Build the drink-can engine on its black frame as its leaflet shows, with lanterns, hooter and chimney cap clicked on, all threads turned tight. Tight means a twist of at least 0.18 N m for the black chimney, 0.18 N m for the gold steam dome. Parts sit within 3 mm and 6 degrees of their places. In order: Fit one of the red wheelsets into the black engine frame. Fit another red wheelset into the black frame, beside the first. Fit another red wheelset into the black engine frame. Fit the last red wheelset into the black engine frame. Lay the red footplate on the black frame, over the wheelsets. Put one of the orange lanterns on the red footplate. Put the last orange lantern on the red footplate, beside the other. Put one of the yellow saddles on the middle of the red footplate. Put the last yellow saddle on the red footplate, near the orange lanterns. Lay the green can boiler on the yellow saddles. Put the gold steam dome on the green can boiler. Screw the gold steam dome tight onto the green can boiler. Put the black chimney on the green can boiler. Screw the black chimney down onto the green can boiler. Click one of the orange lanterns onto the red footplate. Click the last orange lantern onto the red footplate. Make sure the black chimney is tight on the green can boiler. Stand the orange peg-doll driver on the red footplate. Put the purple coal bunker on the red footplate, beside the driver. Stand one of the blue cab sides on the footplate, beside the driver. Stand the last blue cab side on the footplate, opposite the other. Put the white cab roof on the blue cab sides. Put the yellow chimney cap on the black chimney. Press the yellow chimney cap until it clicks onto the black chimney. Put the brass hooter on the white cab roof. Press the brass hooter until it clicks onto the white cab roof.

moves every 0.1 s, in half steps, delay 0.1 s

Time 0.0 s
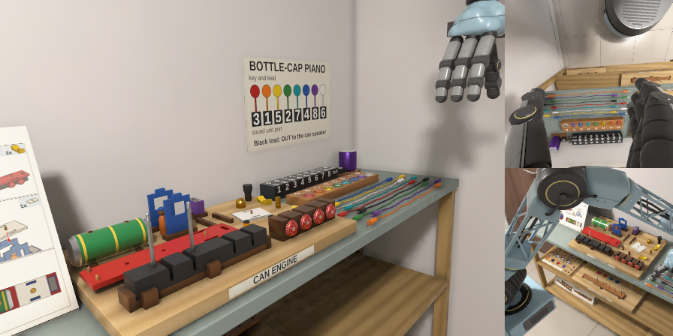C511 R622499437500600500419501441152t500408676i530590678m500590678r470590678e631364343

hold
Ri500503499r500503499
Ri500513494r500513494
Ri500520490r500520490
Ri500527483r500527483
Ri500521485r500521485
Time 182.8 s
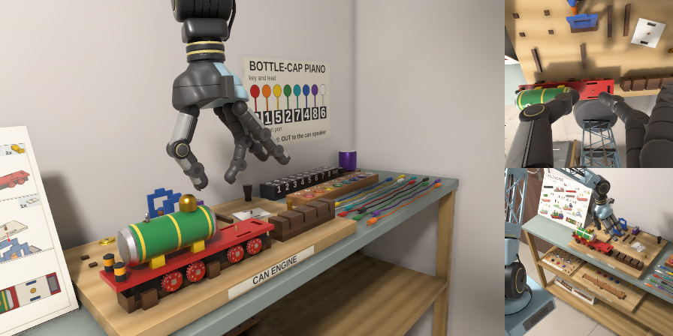C511 R484527389500600501578499563033t500471676i530623659m500527678r470623659e518384308

R514510553500432500500
R512512553500434500500
R512510553500434502500
R512510553500434502500
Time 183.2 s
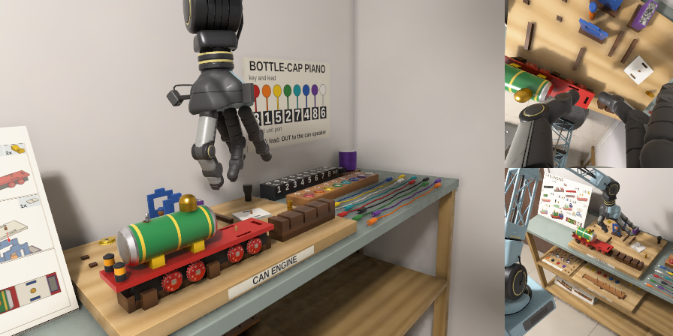C511 R487529401500600501537499593033t500471676i530623659m500527678r470623659e523385321

R512510553500434500500e521516555
R511512555500432500500e521518555
R511512555500432502500e525518556
R511512557500434502500e529518558
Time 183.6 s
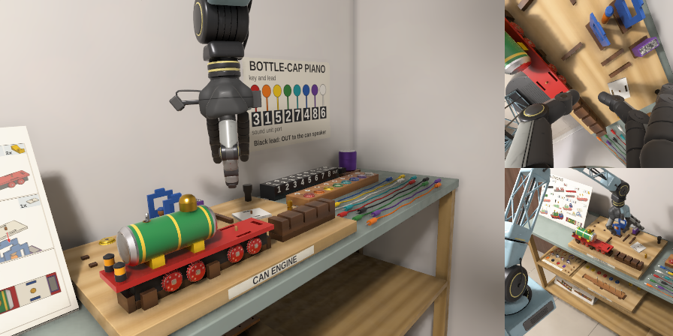C511 R489532412500600501487499599033t500471676i530623659m500527678r470623659e528388333

R511512557500434502500e529520558
R509512557500434500500
R509512557500434502500
R509512557500432502500
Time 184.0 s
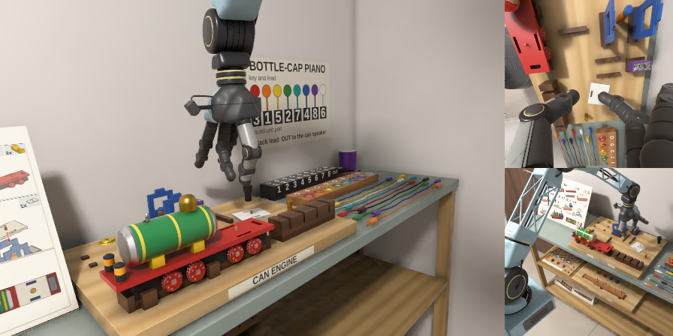C511 R491534425500600500441500580033t500471676i530623659m500527678r470623659e533393346

R509512559500432502500
R507512562502434502500
R507512562502434502500
R507512562500434502500
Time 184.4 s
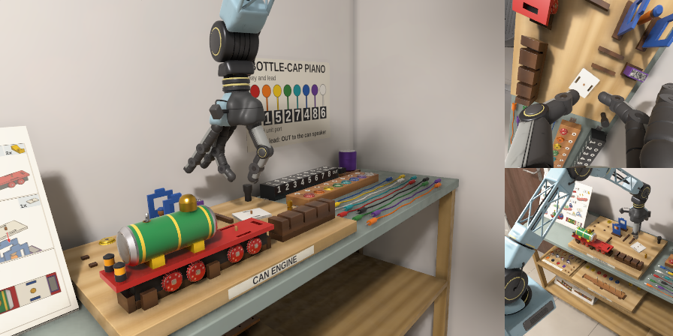C511 R492537437500600500409500541033t500471676i530623659m500527678r470623659e540400358

R505514566500434502500
R506514568502434502500
R504514570502432502500
R502514572502432502500
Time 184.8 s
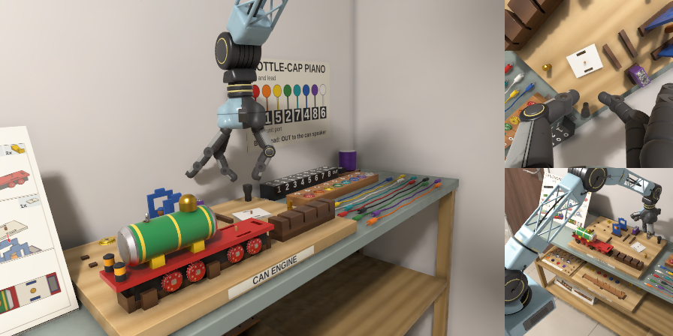C511 R494540451499600500400499492033t500471676i530623659m500527678r470623659e547409369

R498518572502438500500
R495518567502446500500
R496514548500462502500
R498506524500484502500
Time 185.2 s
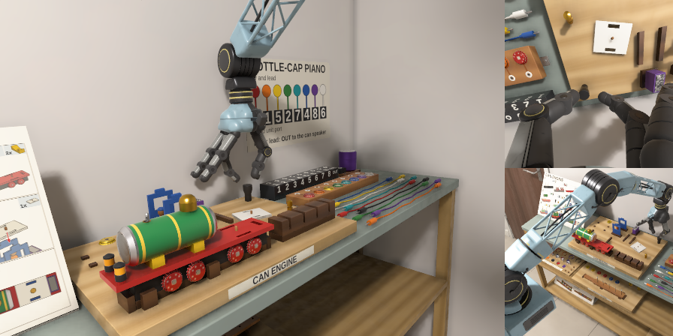C511 R493543466500600500415500448033t500471676i530623659m500527678r470623659e550425379

hold
R498500498502500500500
hold
R504510498502500500500
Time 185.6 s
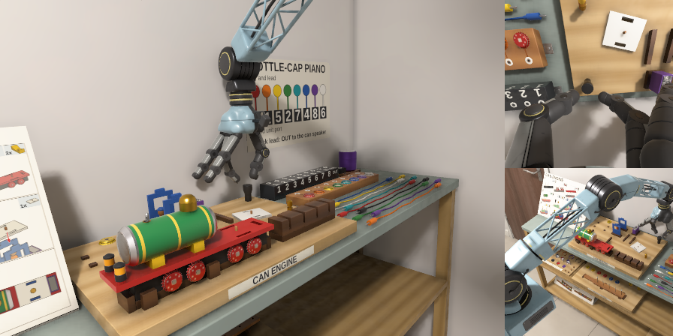C511 R493544469499600500419499441033t500471676i530623659m500527678r470623659e551429381

R509524493504500498500
R509532491
R504530496
R502520498
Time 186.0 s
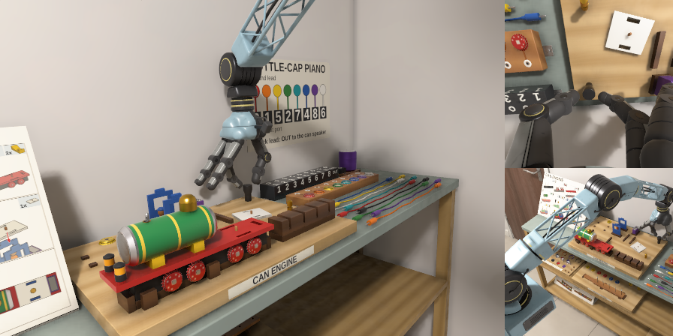C511 R494548469500600502419501441033t500471676i530623659m500527678r470623659e551429381

hold
hold
hold
hold
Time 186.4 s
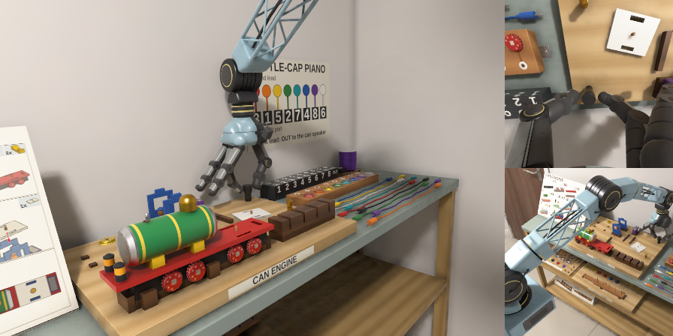C511 R494551468500600502419501441033t500471676i530623659m500527678r470623659e550430381

Rt500503500i500502498m500497500r500502498
Rt500505500m500493500
Rm500495500
Rt500505500m500495500
Rt500505500m500495500
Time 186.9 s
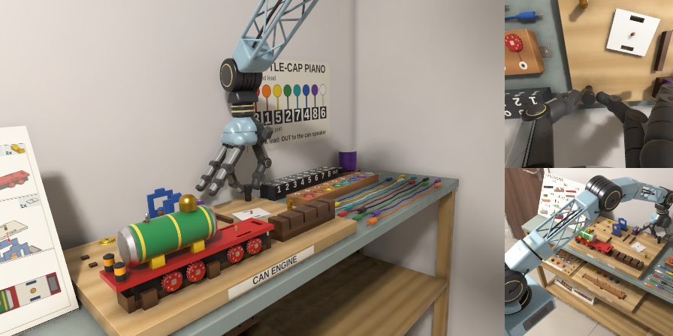C511 R494551468500600502419501441024t500475676i530622659m500522678r470622659e550430381

Rt500501500m500499500
Rt500509497i500501499m500484494r500501499
Rt500519492i500497502m500469485r500497502
R500488500t500525488i500493505m500462479r500493505
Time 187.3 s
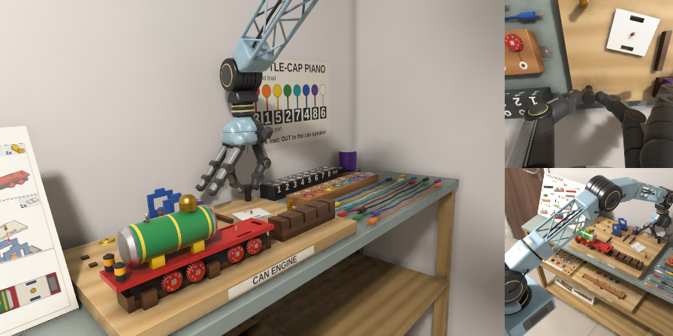C511 R494551468500600502419501441021t500477676i530622660m500521678r470622660e550430381

R498468498i500492506m500464481r500492506
R495448482500492500500t500525489i500495504m500463481r500495504
R488440457500480500500t500526489i500498501m500461479r500498501
R480440433500468498500t500526488m500460478e497420462
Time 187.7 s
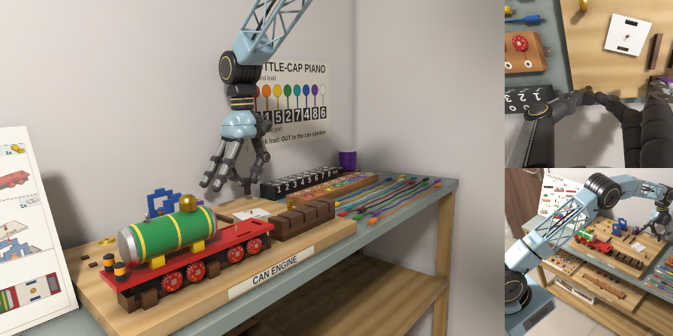C511 R494545467500600502420501439018t500478675i530609670m500519677r470609670e551425379

R477448418498460498500e496420456
R472456408498456498500i500503498r500502498e501424458
R472462404498456498500
R472468402498454498500
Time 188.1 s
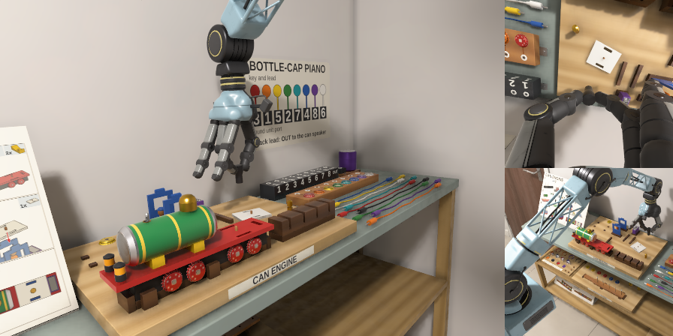C511 R489534450501600502440502420018t500478675i530604673m500519677r470603673e551407371

R472474402498452498500
R472476402498452498500
R472476400496454498500
R472478398496454498500
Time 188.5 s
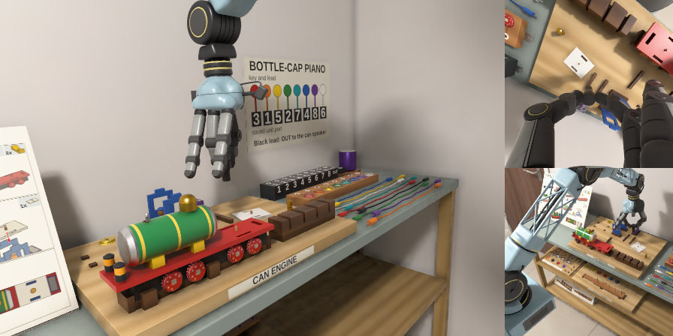C511 R484528429501600502471502404018t500478675i530605672m500519677r470602674e552395362

R472482400498452500500
R472482400498452500500
R472482400496452498500
R472486400496452498500
